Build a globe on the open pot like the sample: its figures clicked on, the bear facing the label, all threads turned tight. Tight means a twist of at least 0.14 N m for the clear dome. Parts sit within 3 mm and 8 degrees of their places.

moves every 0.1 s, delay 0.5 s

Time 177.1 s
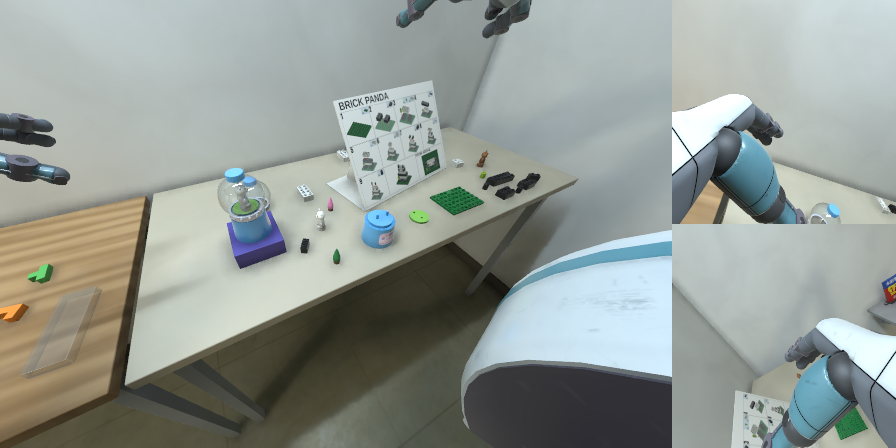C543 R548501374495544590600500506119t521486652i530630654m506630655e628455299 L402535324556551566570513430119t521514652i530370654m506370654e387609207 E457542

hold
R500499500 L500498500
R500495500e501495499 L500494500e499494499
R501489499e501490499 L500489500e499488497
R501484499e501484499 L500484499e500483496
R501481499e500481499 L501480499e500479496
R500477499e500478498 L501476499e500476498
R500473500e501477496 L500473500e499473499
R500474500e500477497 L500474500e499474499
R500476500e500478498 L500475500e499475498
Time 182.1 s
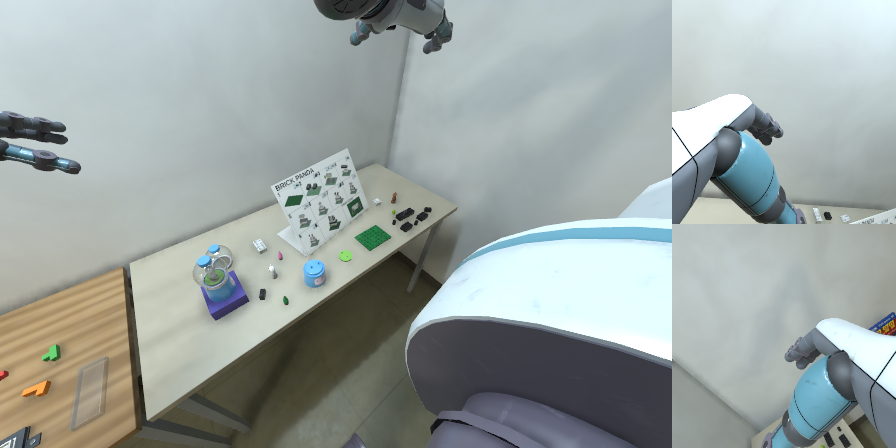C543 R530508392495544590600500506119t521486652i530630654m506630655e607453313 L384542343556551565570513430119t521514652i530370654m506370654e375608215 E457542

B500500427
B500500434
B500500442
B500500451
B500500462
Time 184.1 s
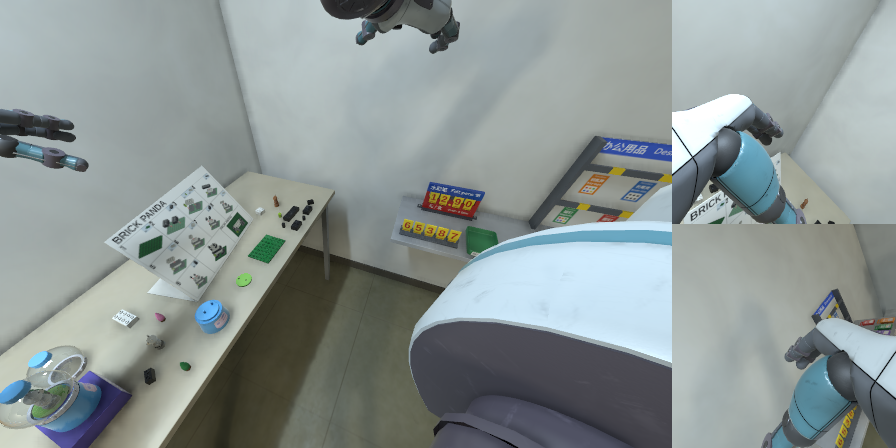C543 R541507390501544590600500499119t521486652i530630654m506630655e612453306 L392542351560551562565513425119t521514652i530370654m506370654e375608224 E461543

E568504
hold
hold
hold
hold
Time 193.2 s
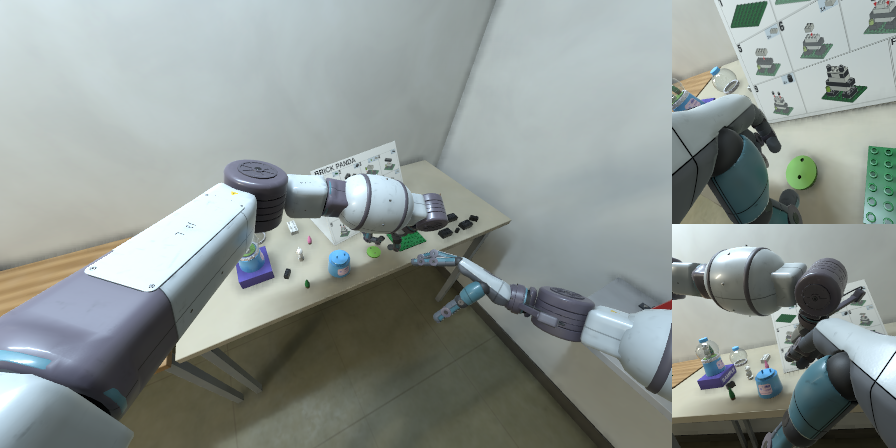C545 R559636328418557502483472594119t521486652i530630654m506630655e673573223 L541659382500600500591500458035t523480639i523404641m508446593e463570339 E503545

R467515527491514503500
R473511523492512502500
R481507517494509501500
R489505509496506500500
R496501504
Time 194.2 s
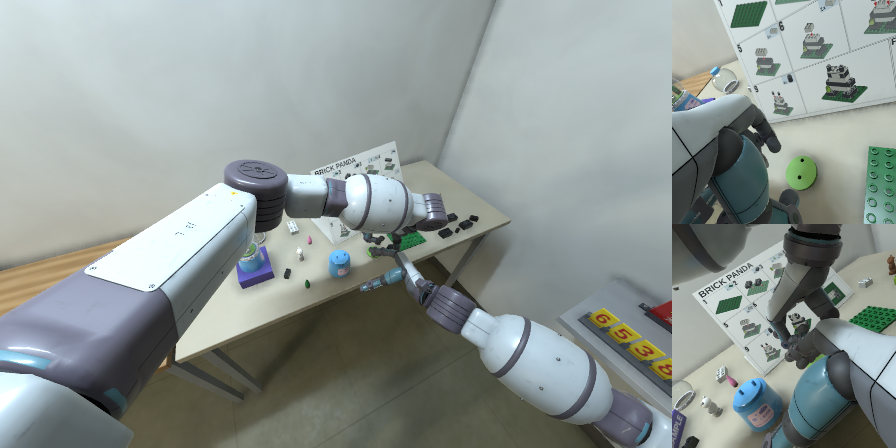C545 R529652352417550525529501596119t521486652i530630654m506630655e648620233 L542659382500600500591500458035t523480639i523404641m508446593e463570339 E503545

R477515525m500495500 L491527509
R474516527t500504501i500495500m500495500 L493526508
R474516521t500506500i500495500m500495500 L497522504
R475515513m500495500 L499516501500500500500e504506498
R477514509i500496500m500495500 L501509499
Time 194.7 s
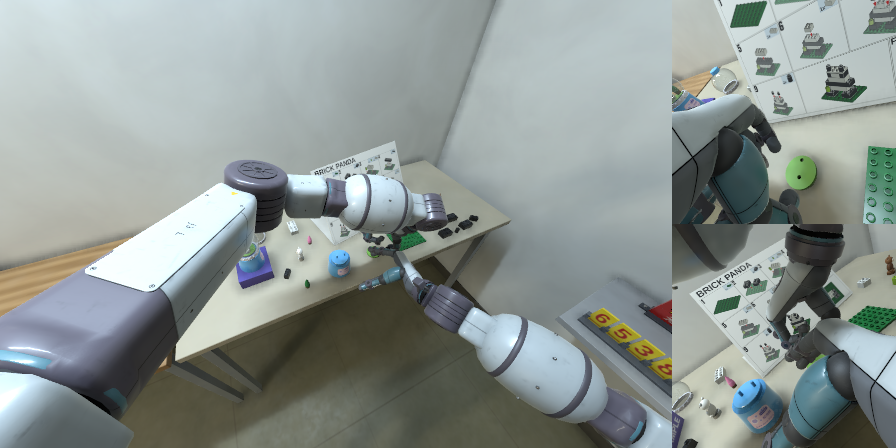C545 R527653355417550526530500596119t521488652i530628654m506629654e645623237 L540661383500600500591500458035t523480639i523404641m508446593e462572339 E503545

R478513507t500504500i500496500m500495500
R480513506t500505500i500496500m500495500e482513508 L500500500
R484511505t500505500i500496500m500495500e486509507 Lm500500499
R491506504t500505500i500496500m500495500e491505504
Rt500505500i500496500m500495500
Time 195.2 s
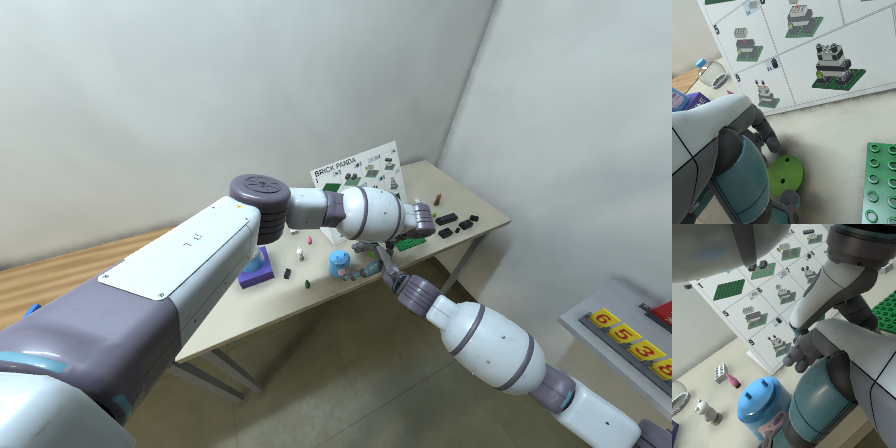C545 R514661364417550525529500596103t522497653i530620655m506621654e632633245 L538673385500600499591500458035t523480639i523404641m508446593e464577337 E503545

Rt500505500i500496500m500495500
Rt500505500i500496500m500495500
Rt500505500i500496500m500495500
R500500500t500504500i500496500m500495500
Rt500499500i500496500m500495500
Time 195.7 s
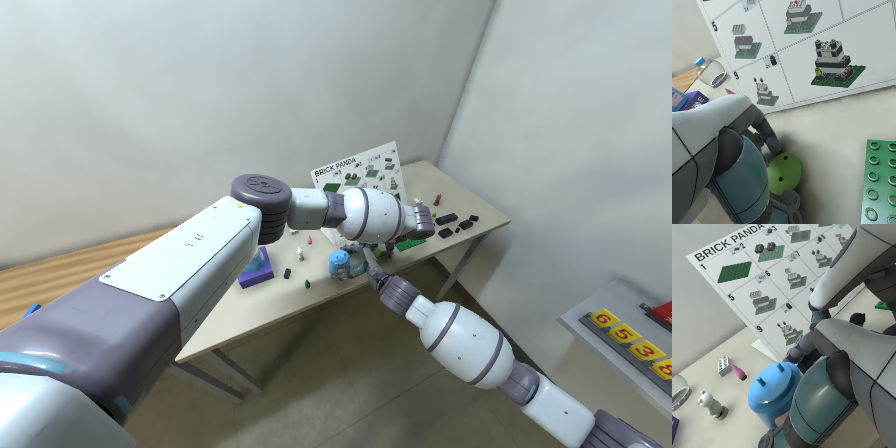C545 R506666367417550526529500596089t522503653i530613655m506613654e625638248 L538673385500600500591500458035t523480639i523404641m508445593e464577337 E503545

Ri500496500m499500500 Lt501498497i501502497
Ri500496500m500501500 L500501500t501495494i501505494
Ri500495500 L500502500i501505495
Ri500495500 L500503500t500496497i501504498
Rt500504500i500498500m500499500 L500502500i500504500
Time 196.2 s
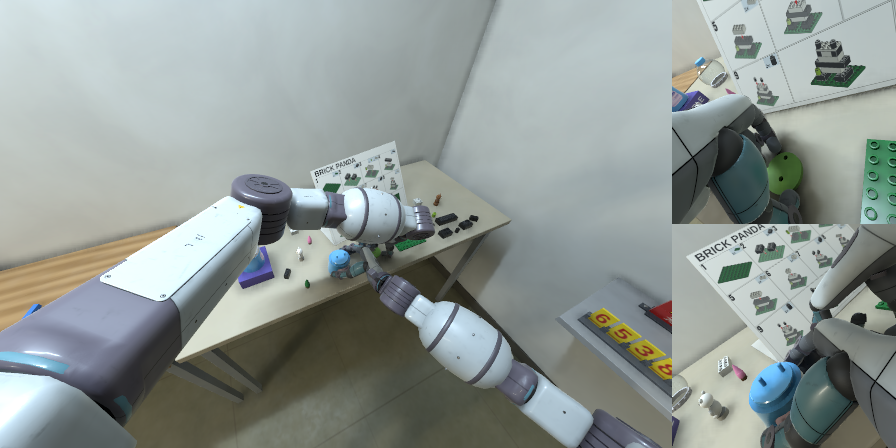C545 R506666367417550526530500596077t522508653i530606655m506605655e625638248 L538673385500600500591500458035t523480639i523404640m508445593e464577337 E503545

Rt500514500i500493500m500495500 L500502500t500501503i500502500
Rt501523499i500488499m500492499 L500501500t500499502i501505498m500500498
Rt501525498i500485498m500492499 L500500500t500495501i501507498m500501496
Rt501525498i500483498m500491499 Lt500495500i501504499
Lt500494498i500505499m500500496
L500501500i501506498m500500496
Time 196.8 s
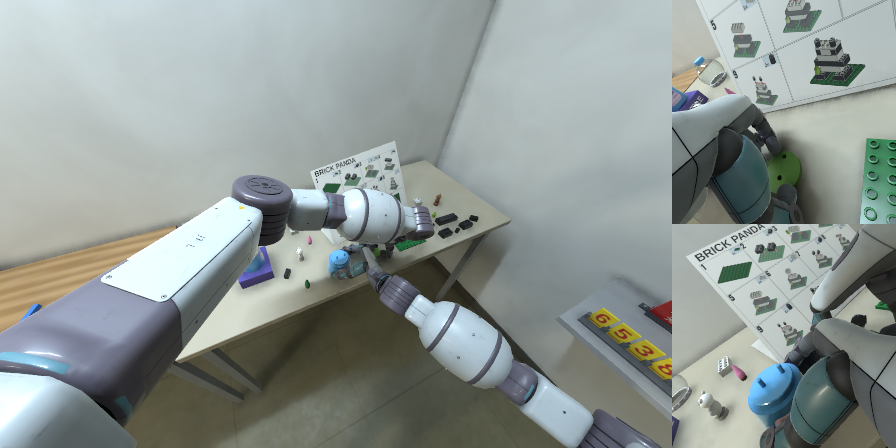C545 R506666367417550526530500596076t522507653i530602655m506606655e625638248 L538674385500600500591500458028t524475634i524409636m508445593e464578337 E503545

Lt501493497m500500496
Li501507498m500500496
hold
Lt500492498m500500496
L500499500
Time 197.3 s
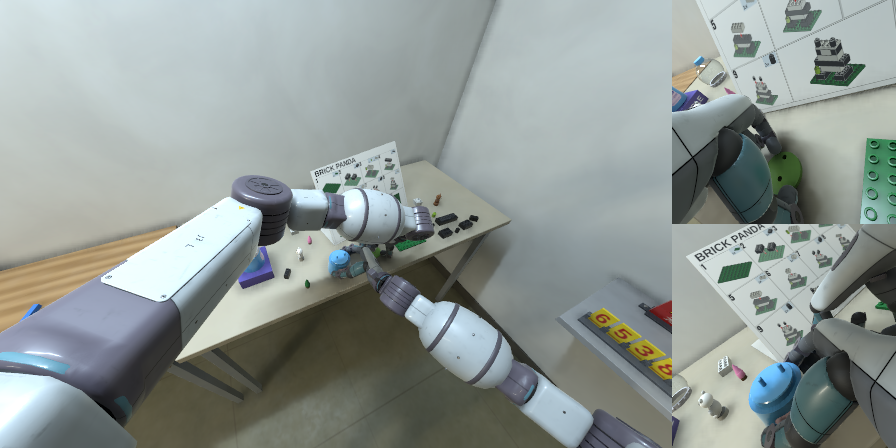C545 R506666367417550526530500596072t522510653i530601655m506604654e625638248 L538674385500600500591500458028t524476636i525410636m508446588e464578337 E503545

L500495500m500499497
L500489500
L500481500500502500500
L499476501500504500500m500499499
L498476503500509500500
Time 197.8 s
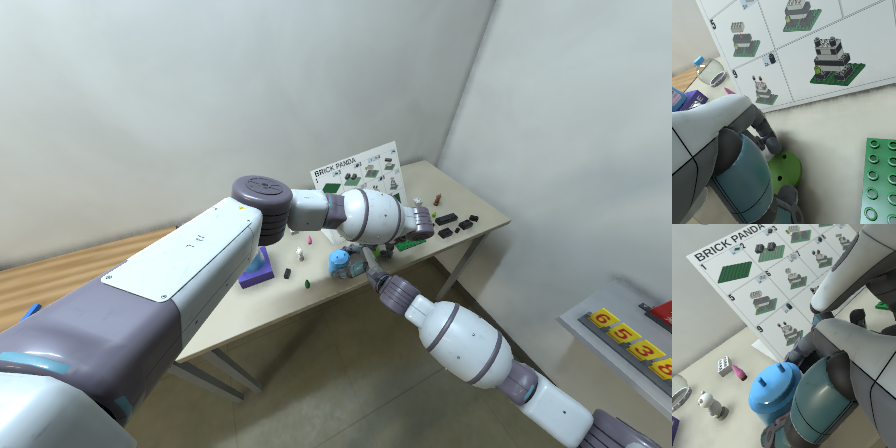C545 R506666367417550526530500596072t522510653i530601655m506604655e625638248 L538674385500600500591500458028t524476635i525410635m509446582e464578337 E503545

L496479505500515500500e482478507
L495479505500518500500e478475507
L493479505501519499500e476476506
L493479504501519499500e473477505
L491479502500519500500
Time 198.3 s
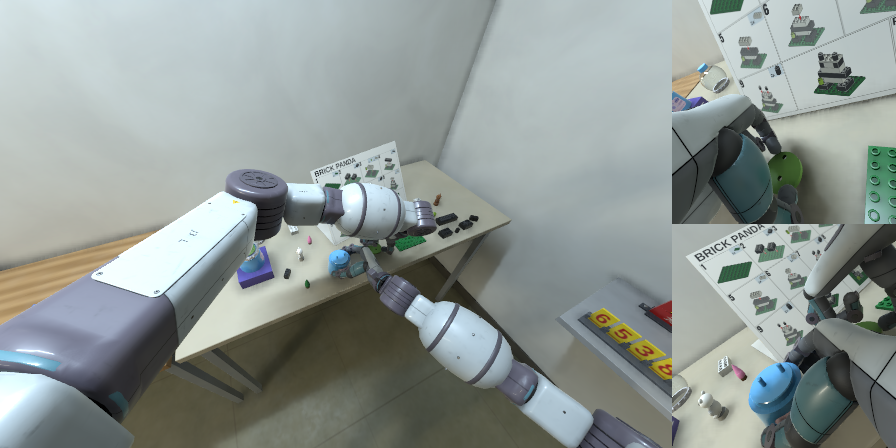C545 R506666367417550526530500596072t522510653i530601655m506604655e625638248 L538665386500600500589500454029t524476635i525410636m508444579e460572339 E503545

L490480500500519500500
L489479500500519499500
L488481498500519499500
L486483495500519499500e467479498
L485485492500519500500e466479497
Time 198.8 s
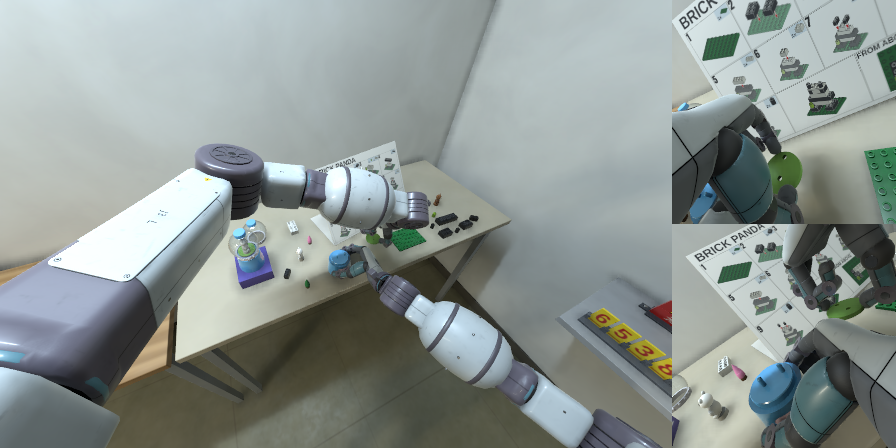C545 R506666367417550526530500596072t522510653i530601655m506604655e625638248 L535654388500600501569501428029t524476635i525410636m508444579e448560342 E503545

L484487491500519500500e464482495
L483491488499519500500e463487493
L482492488500519499500e463487492
L482496486499519500500e464489491
L482500485499519500500e465492490
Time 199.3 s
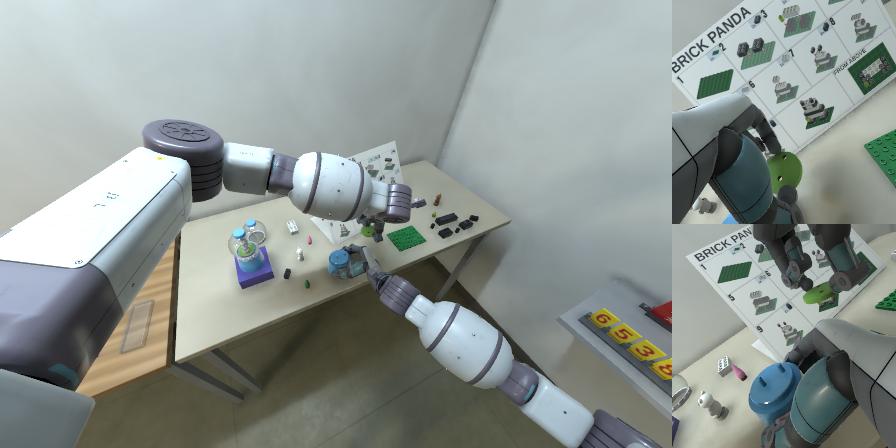C545 R506666367417550525530500596072t522510653i530601655m506604655e625638248 L529645386501600501540501408029t524476635i525410636m508444579e431549341 E503545

L483500486500519500500e466493488
L482503485500519500500e466495488
L483505485500519500500e468495487
L483508485499519500500e470497487
L484508487500519500500e472496487
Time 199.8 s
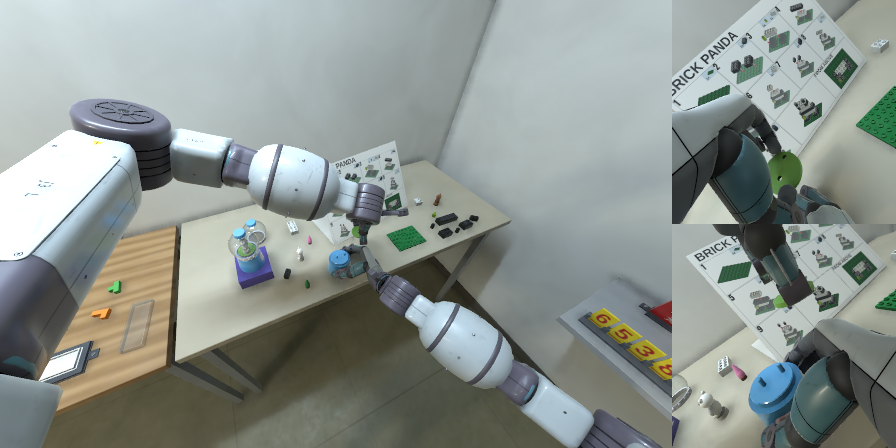C545 R506666367417550525529500596072t522510653i530601655m506604655e625638248 L520641380501600501506500400029t524476635i525410636m508444579e413543336 E503545

L484512487499519500500
L486511489500518500500
L487511491500515500500
L492513494500510500500
L496515497499505500500
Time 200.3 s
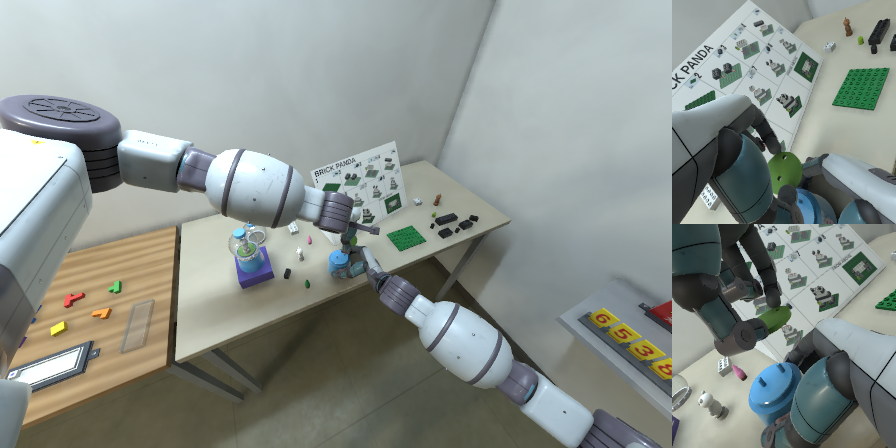C545 R506666367417550526530500596072t521510653i530601655m506604655e625638248 L511643372500600501472501404029t524476635i525410636m508444579e397541330 E503545

L499510499e501503501
Le501499501
hold
hold
L500502500499501498500
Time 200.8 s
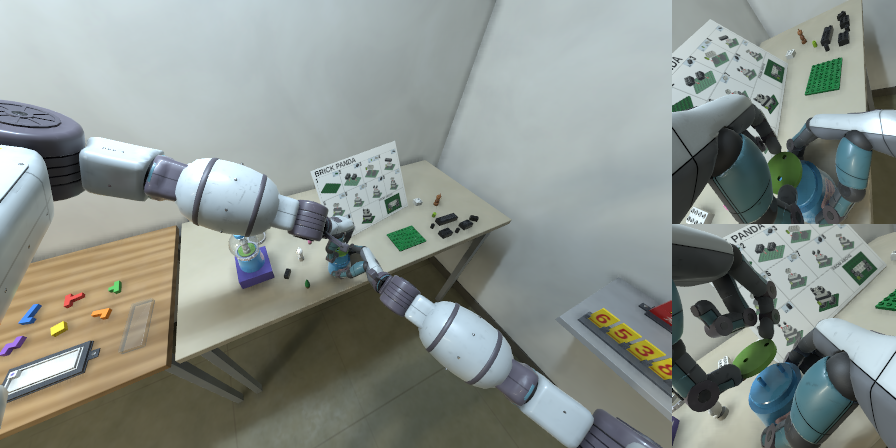C545 R506666367417550526530500596072t522510653i530601655m506604655e625638248 L505649367500600501448501415029t524476635i525410636m508444579e390542326 E503545

L500503500498502497500
L500504500498502497500
L500504500499502498500
hold
L500501500
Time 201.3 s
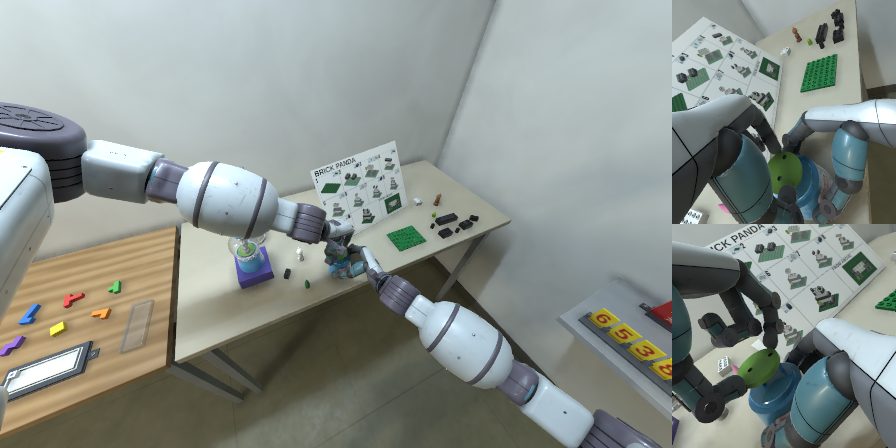C545 R506666367417550526530500596072t522510653i530601655m506604655e625638248 L505651367500600500447500415029t524476635i525410636m508444579e390542326 E503545

hold
hold
hold
hold
hold
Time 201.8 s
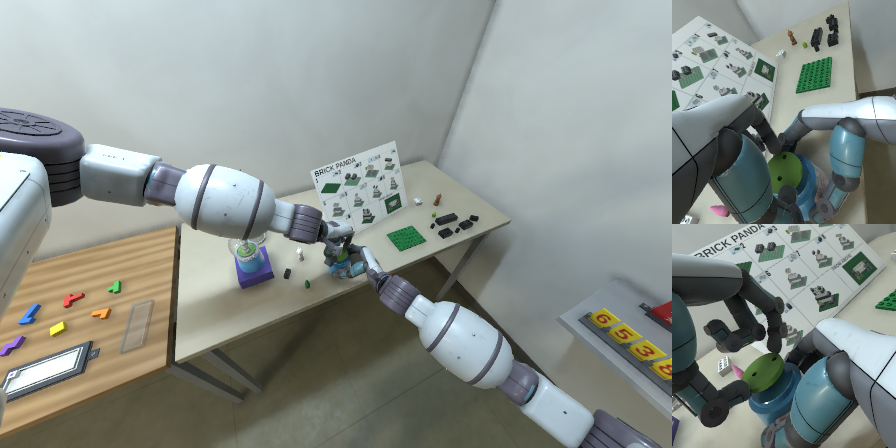C545 R506666367417550526530500596072t522510653i530601655m506604655e625638248 L505653367504600498445501417029t524476635i525410636m508444579e388543325 E503545

hold
L500501500
L500502500
L500503500
L500504500
L500504500
L500504500
L500504500
L500504500
L500504500
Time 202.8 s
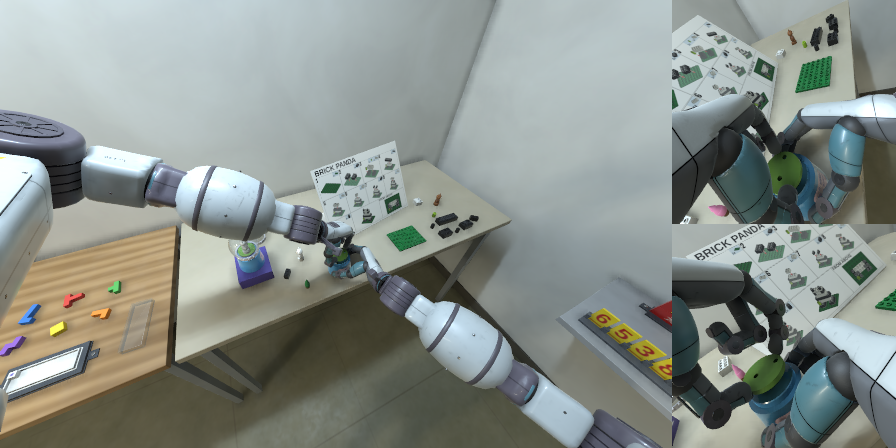C545 R506666367417550526530500596072t522510653i530601655m506604655e625638248 L505654367504600498445501417029t524476635i525410636m508444579e389544325 E503545

L500503500
L500503500
hold
hold
L500500500
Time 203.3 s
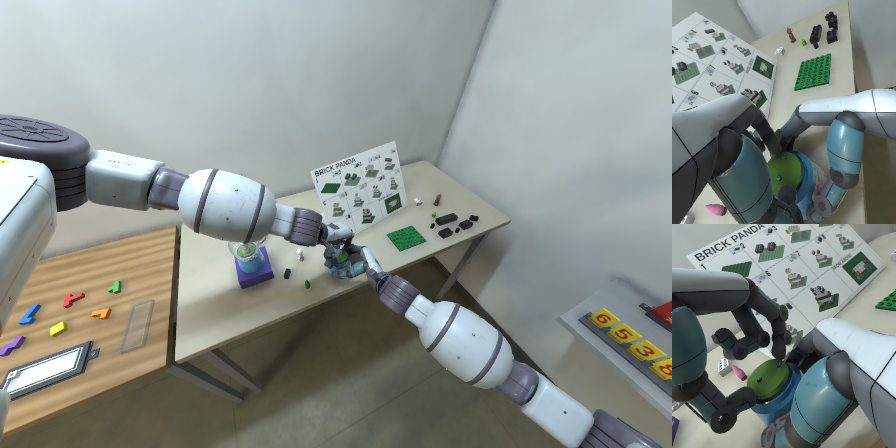C545 R506666367417550525530500596072t522510653i530601655m506604655e625638248 L505656367504600498445501417029t524476635i525410636m508444579e389546325 E503545

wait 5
Lt500496498i501503499
Lt500500499i500501500
Lt500501501i500499500
Lt499502503
Lt499502504i500498500
Lt497503507i498494506m500501506
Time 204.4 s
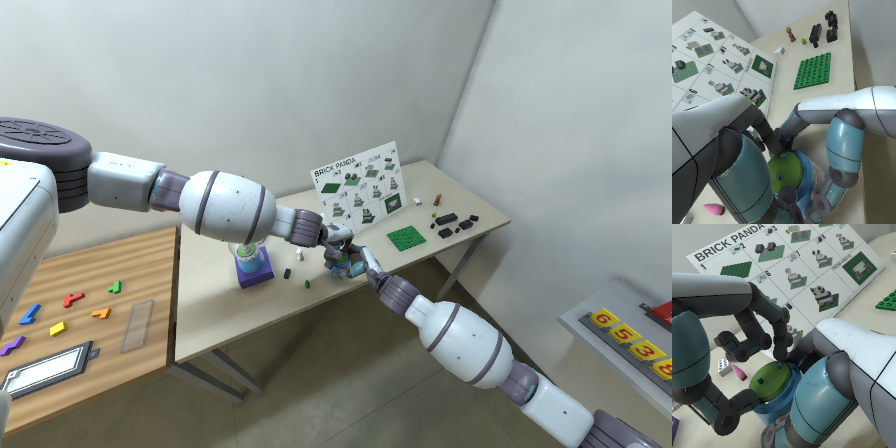C545 R506666367417550526530500596072t522510653i530601655m506604655e625638248 L505657367504600498445501417029t524476635i525410636m508444579e389547325 E503545

Lt498502504m500500507
Lm500500507
Lt500500499m500500507
Lm500501506
Lt501500499m500501505
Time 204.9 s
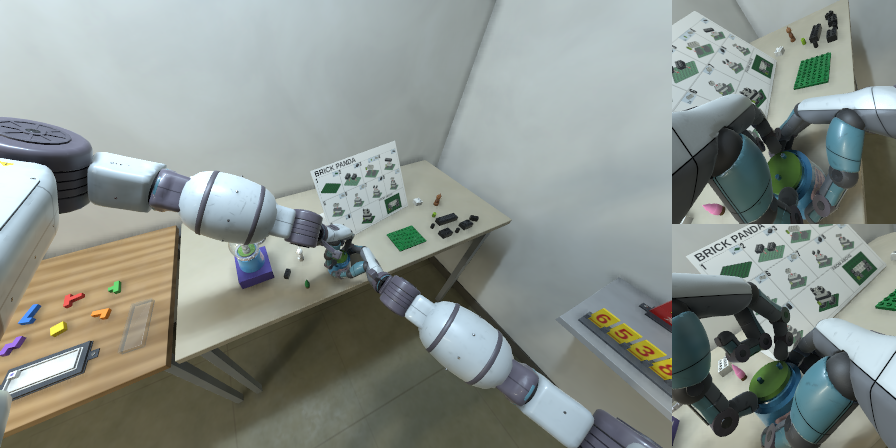C545 R506666367417550526530500596072t522510653i530601655m506604655e625638248 L505657367504600498445501417033t523479639i524407637m508444580e389547325 E503545

hold
L500494500
L500484500m500500501
L499475499500499500500
L497472498499498499500
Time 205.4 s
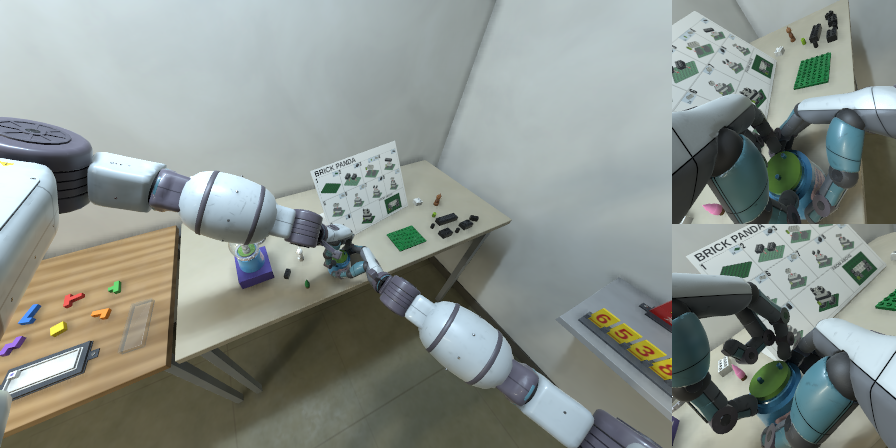C545 R506666367417550526530500596072t522510653i530601655m506604655e625638248 L505657367504600498445501417035t522480640i523403642m508446591e389547325 E503545

L496476497499498498500e492483495
L493485497498497498500e491489494
L494494497498497498500e492497495
L497498499
hold
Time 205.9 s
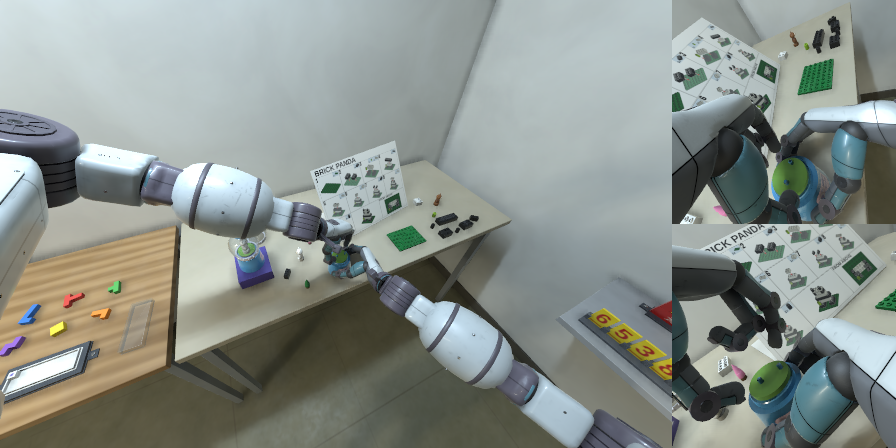C545 R506666367417550526530500596072t522510653i530601655m506604655e625638248 L505648367505600498446501416035t523480640i523403642m508446593e386542324 E503545

hold
hold
Lt501501501i500499502
Lt501507507i499492508
Rt502525498i499483498m501491499 Lt501518512i498480512
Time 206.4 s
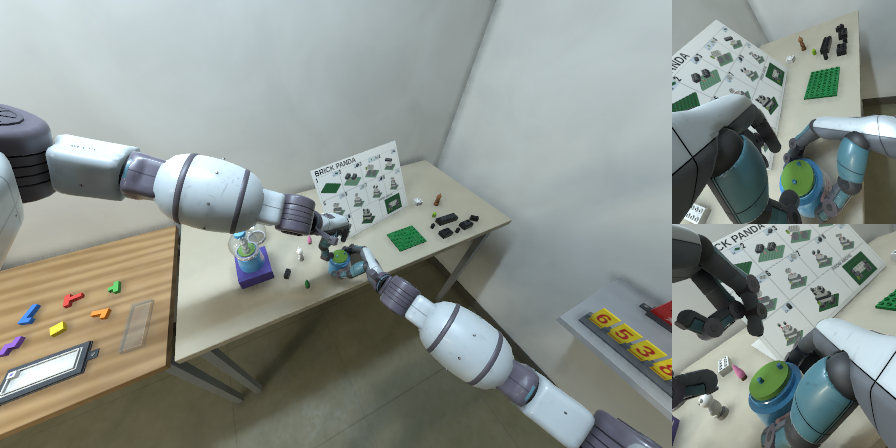C545 R506666367417550526530500596072t522510653i530601655m506604655e626638247 L503644365508600496449501414035t523480640i523403642m508446593e383539322 E503545

Lt495526511i499473509
Lt498525505i500478503
Lt501515500
Lt501507498
Lt500503499
Li500499500
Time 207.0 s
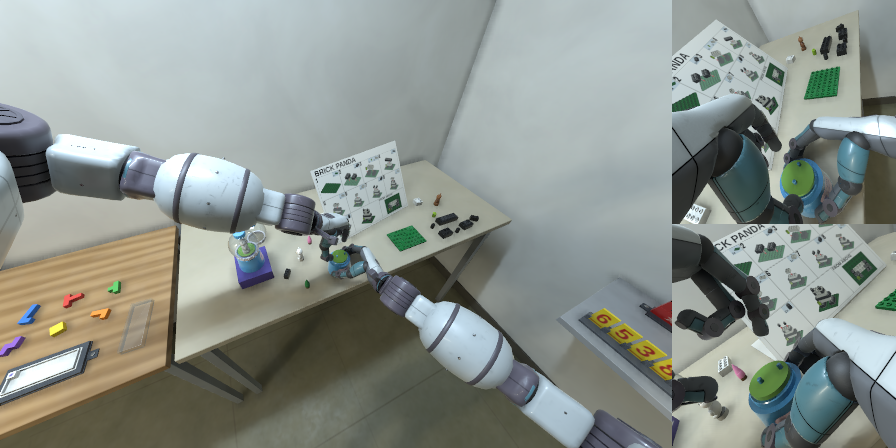C545 R506666367417550526530500596072t522510653i530601655m506604655e625638247 L503644365507600496449501414056t524492650i521387653m508446593e383539322 E503545

hold
hold
hold
L493497497499497498500t500491501i500503501
L485494493497493495500t500488502i500507502
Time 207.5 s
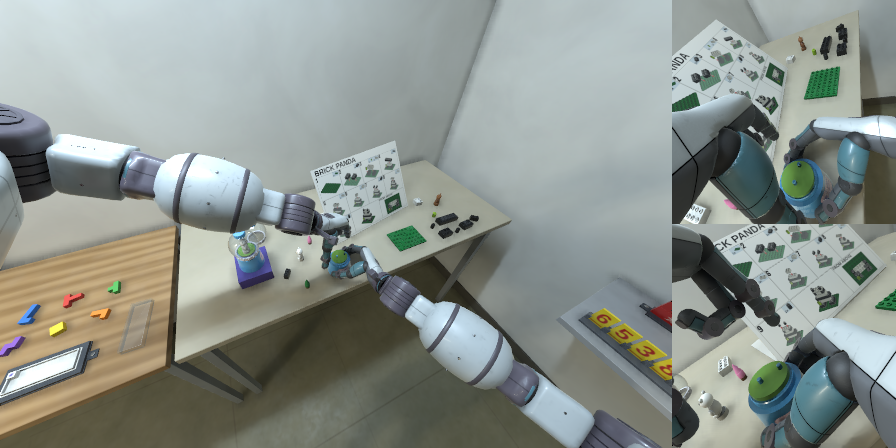C545 R506666367417550526530500596072t522510653i530601655m506604655e625638247 L503644365507600496449501414085t522513652i522371653m508446593e383539322 E503545

L476492488496489492500t500486501i500510502
L471493485495487490500t500488500i500510501
L468497484495486488500t500489500i500509500e459515464
L467501483495485488500t499490500i500509500e460517460
L467505482496485488500t500489500i500510500e461520457
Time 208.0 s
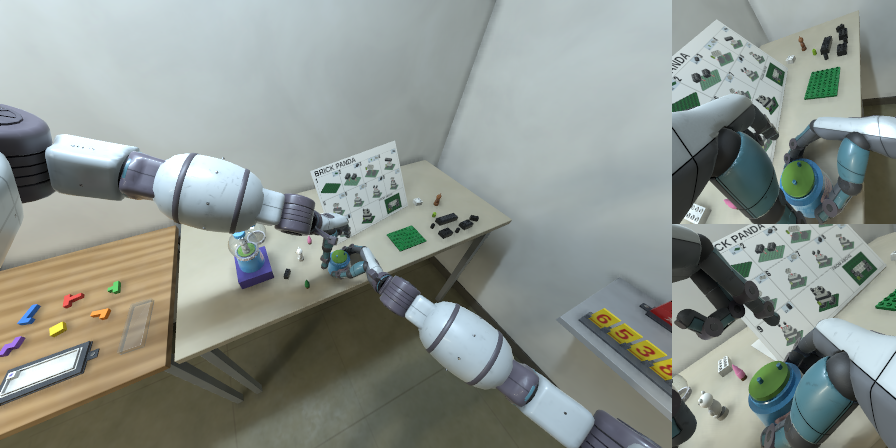C545 R506666367417550526530500596072t522510653i530601655m506604655e625638247 L501643364509599495452501413080t522509653i521372653m508446593e379540319 E503545

L468507482497485488500t500489500i500511500e463522455
L468512482497485487500t500490500i500511500e466524454
L469513483498485487500t500491500i500510500e470523453
L470516483499485487500t500492500i500510500e474522453
L472518483500486487500t500493500i501511500
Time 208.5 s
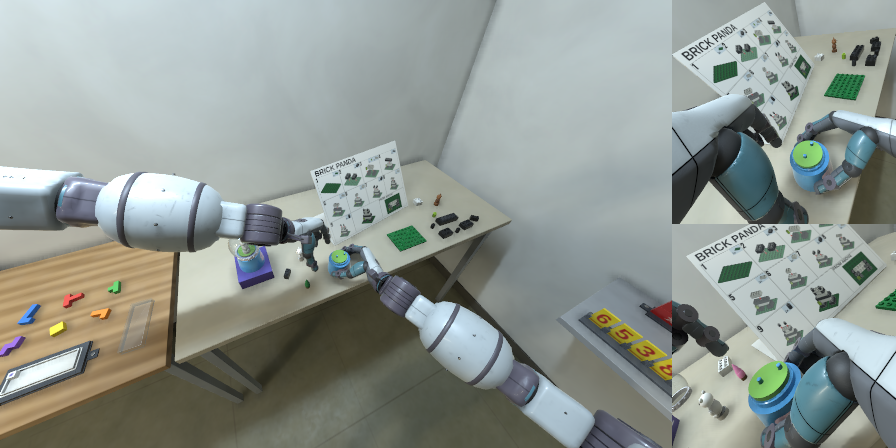C545 R506666367417550526529500596072t522510653i530601655m506604655e625638248 L487641356530595492475500403053t521490653i522388655m508446593e359548300 E503545

L475521484500487488500t500501500i500503500
L478520487501488490500t500495499i500506499m500500498
L484516491501490492500t499500500i500503500m500499500
L490511494501493494500t500501500i500502500m500500501
L496506497t500497500i500505500m500500499
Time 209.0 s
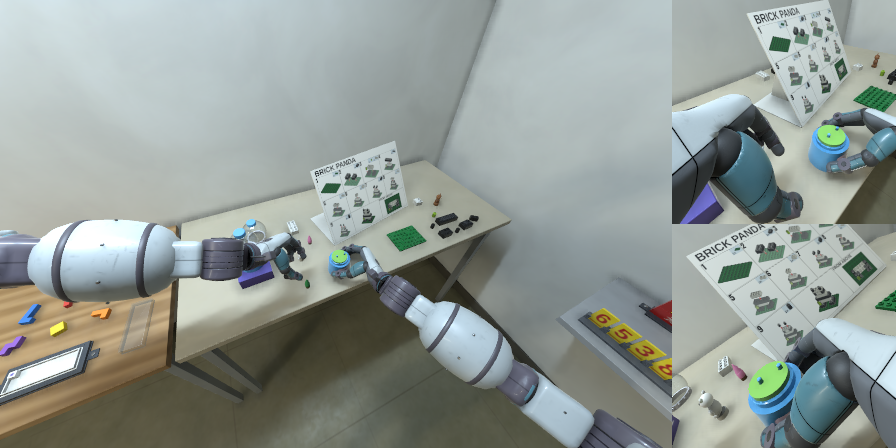C545 R506666367417550526530500596072t522510653i530601655m506604655e625638248 L472647348552585501502500400031t522476653i522405655m508446593e345560276 E503545

Lt500499500i500501500m500500501
Lt500497500i500503500m500500499
Lt500500501i500499500m500500501
L501501500t500499500i500502500
L508506503t500496500i500503500
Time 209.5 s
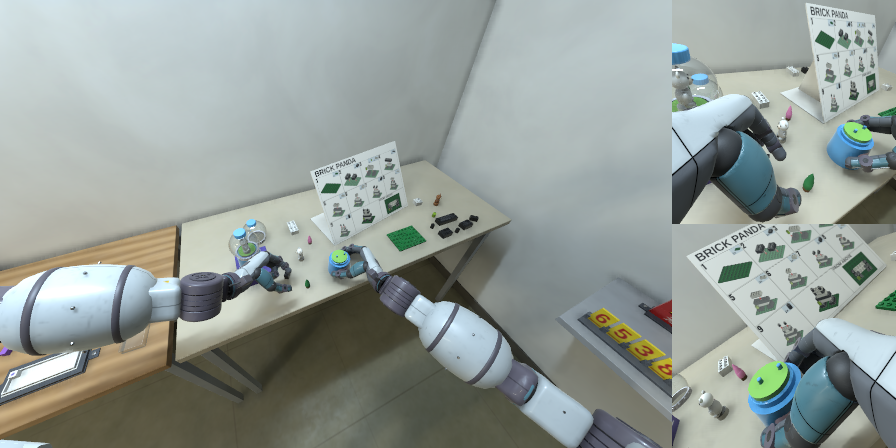C545 R506666367417550526530500596072t522510653i530601655m506604655e625638248 L464654343563577512519500402026t521474653i522411655m509446593e341566264 E503545

L515513507t500496499i500504499
L520518508t500498500i500501500e514516524
L520519508t500498500i500502500
L517517505t500495499i500505499m500500498
L514515503t500499500i500501500m500500501
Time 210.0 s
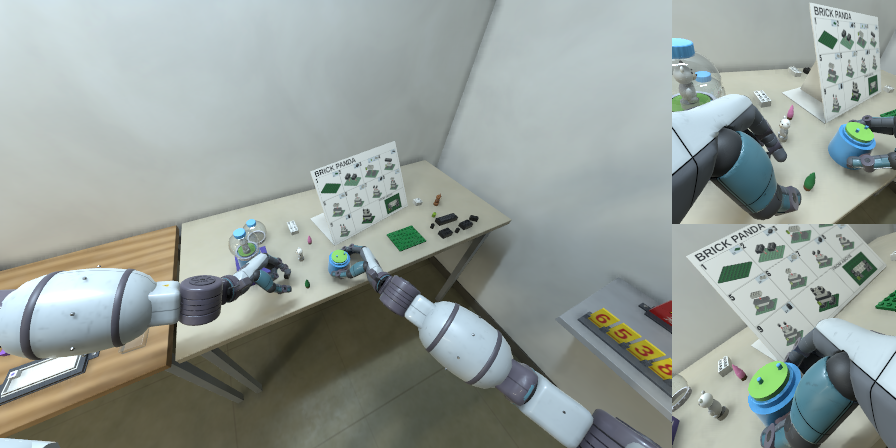C545 R506666367417550526530500596072t522510653i530601655m506604655e625638248 L465656343563577512519500402021t521471653i522414655m509446593e342567266 E503545

L511513502t500501500i500498500m500500501
L509511501m500500501
L505507501
hold
hold
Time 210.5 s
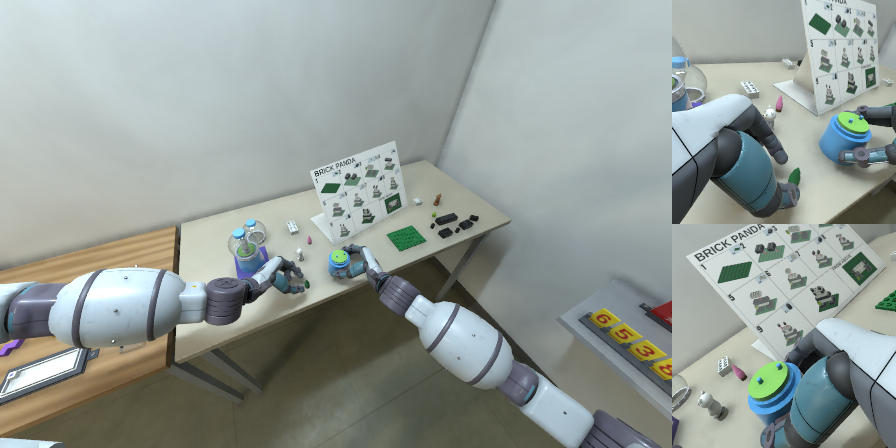C545 R506666367417550526530500596072t522510653i530601655m506604655e625638247 L474664346563577512519500402013t522466653i523419654m509446592e348575275 E503545

hold
Lt500496500i500502500
Lt500495500i500503500
Lt500495500i500503500
Lt500496500i500504500
Lt500497500i500504500
Lt500497500
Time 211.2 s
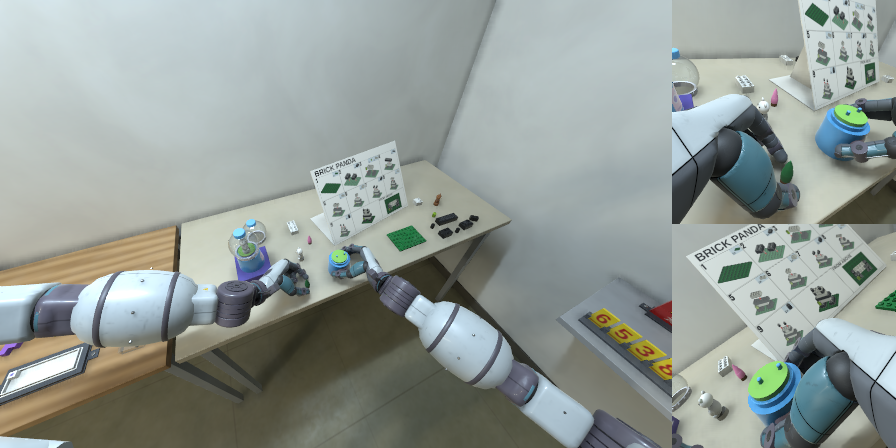C545 R506666367417550526530500596072t522510653i530601655m506604655e625638247 L476667347563577512519500402017t521468653i523415654m509446593e350578277 E503545

Lt500496500i501504500
Li500504500
Lt499496500i500504500
Lt499496500i500504500
Lt500499500i500501500
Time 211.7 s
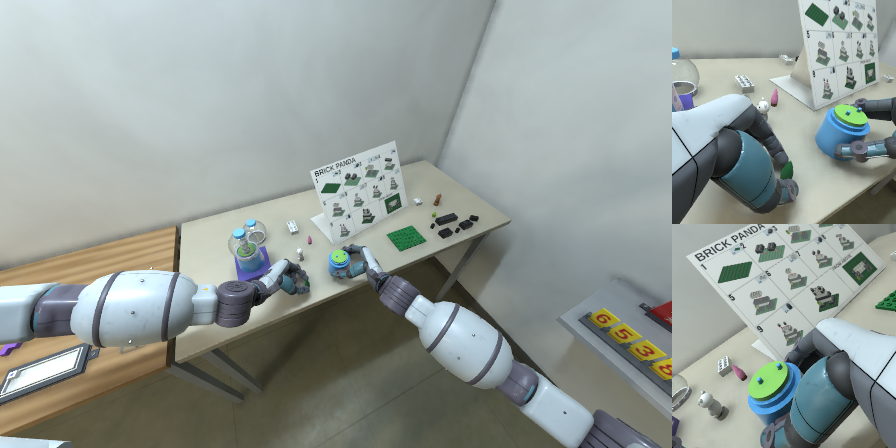C545 R506666367417550526530500596072t522510653i530601655m506604655e625638247 L476667347563577512519500402008t522462653i523421655m509446593e350578277 E503545

Rt500525497 Lt501496498i501505498m500500498
Lt501492497i501509497m500501496
Lt501491497
Lt501490498i501508498m500500496
Lm500500496
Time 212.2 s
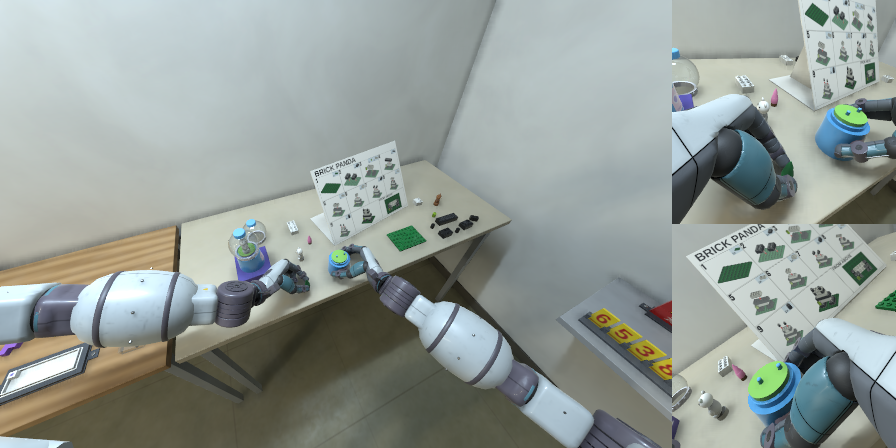C545 R506666367417550526530500596072t522510653i530601655m506604655e625638247 L476667347563577512519500402002t521458654i524425655m509446593e350578277 E503545

Li501509497m500500496
Lt501491497m500500496
hold
L500493500m500500496
L501481500e496488501
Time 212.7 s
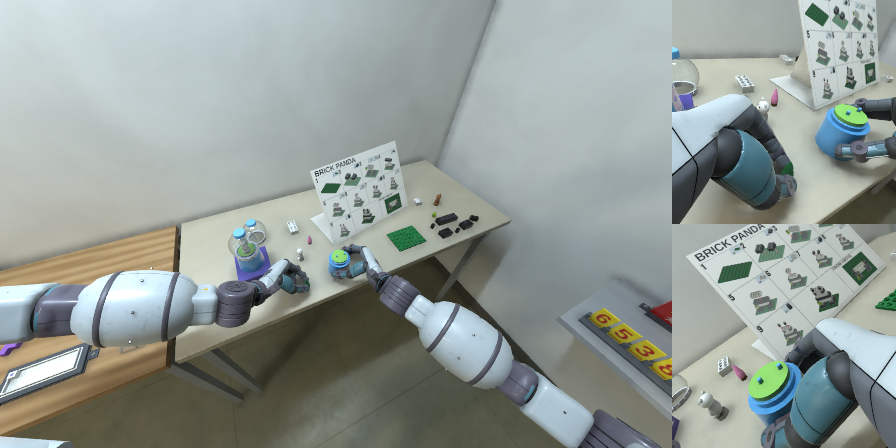C545 R506666367417550526530500596072t522510653i530601655m506604655e625638247 L476667347563577512519500402000t522457653i524426655m509446588e350578277 E503545

L506468505500503500500m500500497e497481505
L515461512500508500500m500499498e501476514
L525460520500512500500e507474524
L533462525500515500500m500498498e515473534
L538466528500516500500e522472541
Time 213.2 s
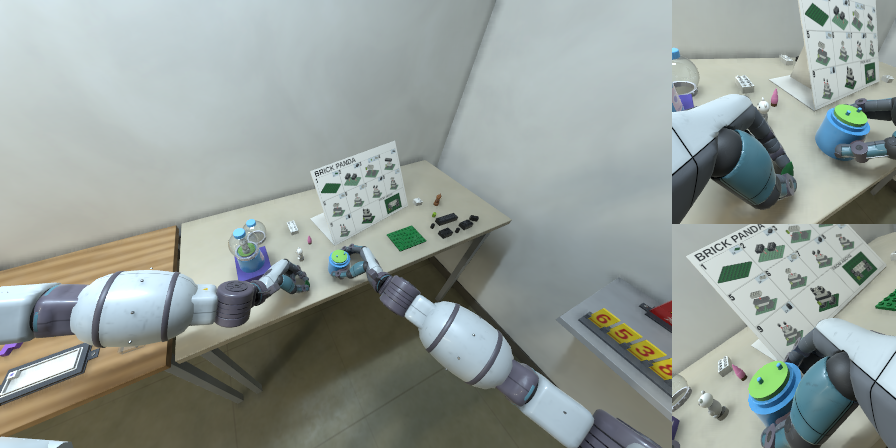C545 R506666367417550526530500596072t522510653i530601655m506604655e625638247 L477665346563577512519500402000t522457653i524426654m509446582e349576277 E503545

L541473530500516500500e528471546
L541482530500515500500e534472547
L540492529500514500500
L531502522500511500500
L518511513500506500500
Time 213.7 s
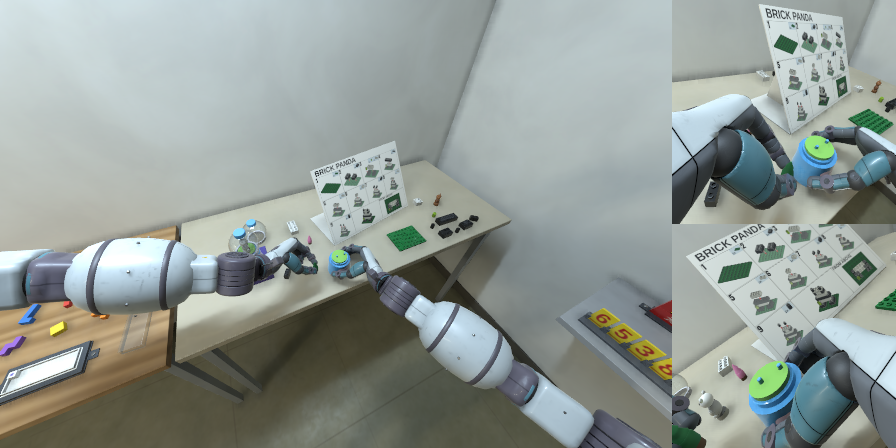C545 R506666367417550526530500596072t522510653i530601655m506604655e625638248 L488646355564577501501500400001t522457653i524426654m509444579e354563291 E503545

L506512505
hold
L499501500501500500500
hold
hold
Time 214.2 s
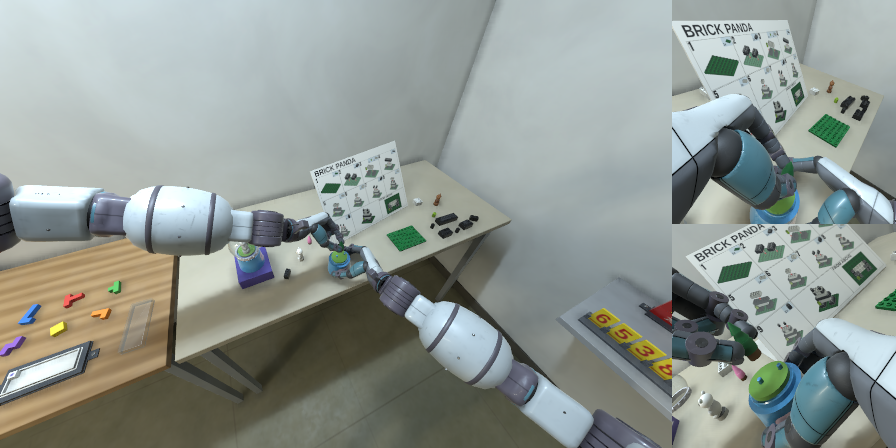C545 R506666367417550526530500596072t522510653i530601655m506604655e625638247 L506641368562577485477500403002t522457653i524426654m509444578e370554310 E503545

Rt502525498i500484498m500492499
hold
L499503500498500500500
L500505501497500500500
L500506502
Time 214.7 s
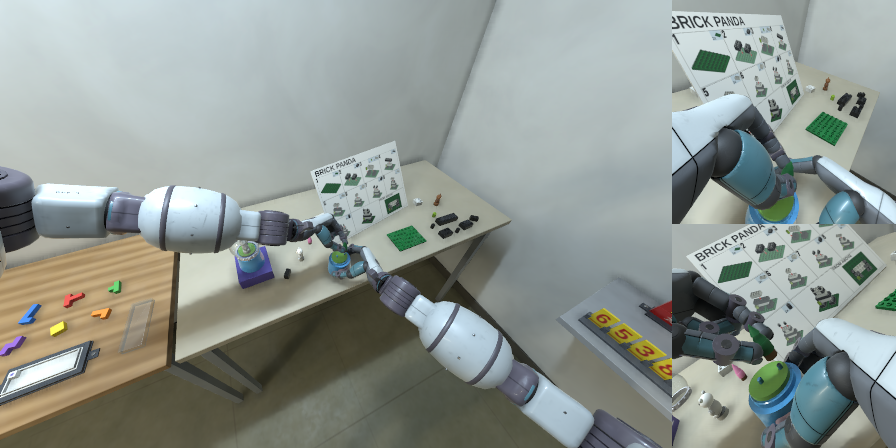C545 R506666367417550526530500596072t522510653i530601655m506604655e625638248 L507644369562577485476501403002t522457653i524426654m509444578e371556311 E503545

L500506501499500500500
L500504500499500500500
hold
hold
hold
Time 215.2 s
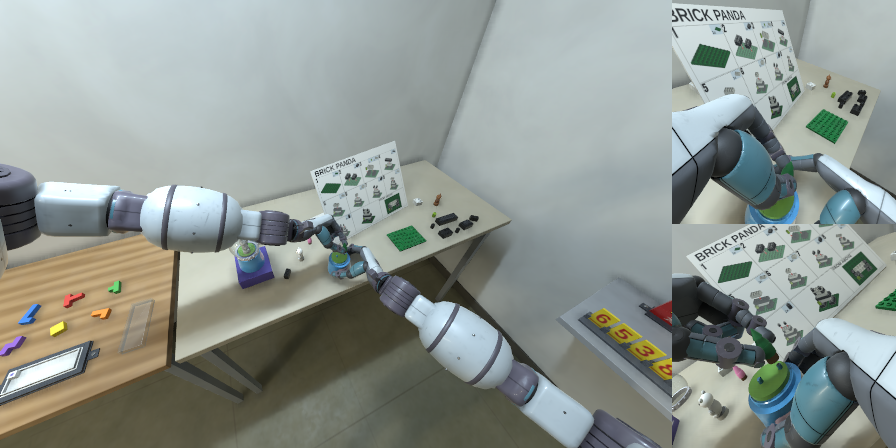C545 R506666367417550526530500596072t522510653i530601655m506604655e625638247 L507646369562576483476498403002t522457653i524426654m509444578e372555312 E503545

L501501500
L501502500t502491498
L500504500
L500505500
L500504500
hold
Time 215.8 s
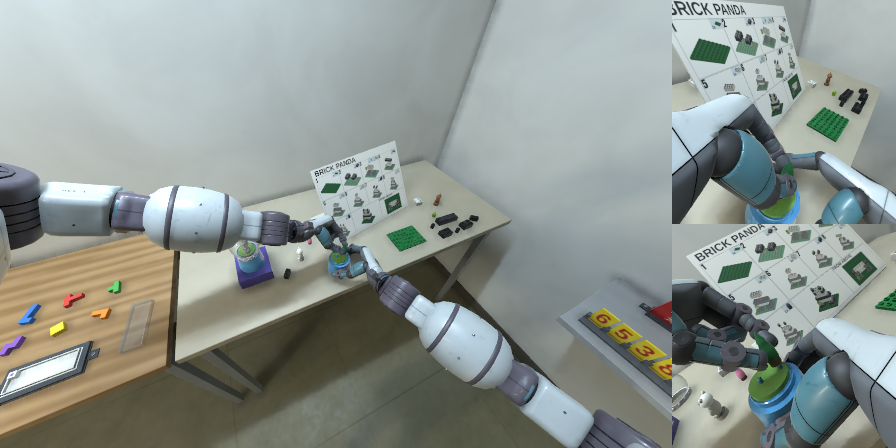C545 R506666367417550526530500596072t522510653i530601655m506604655e625638248 L507647369562576483476497403002t522457653i524426654m509444578e372555312 E503545

hold
L500501500
L500502500
L500502500
L500503500
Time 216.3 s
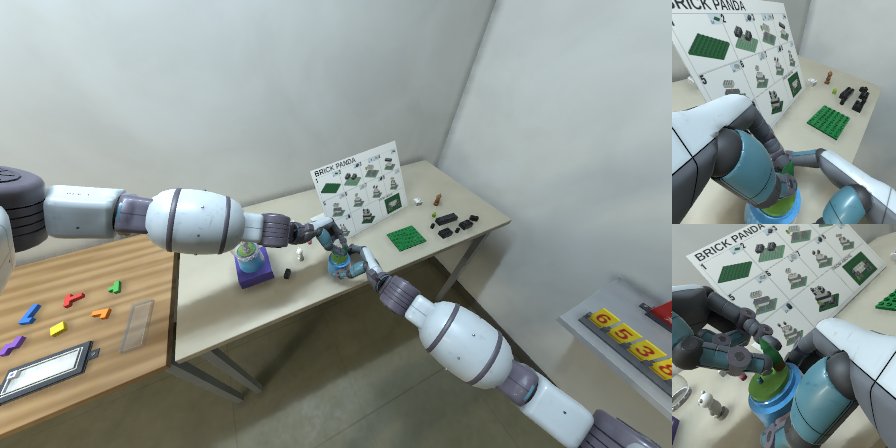C545 R506666367417550526530500596072t522510653i530601655m506604655e625638247 L507648369562576483476497403002t522457653i524426654m509444578e372557312 E503545

L500504500
L500504500
L500505500
L500505500
hold
hold
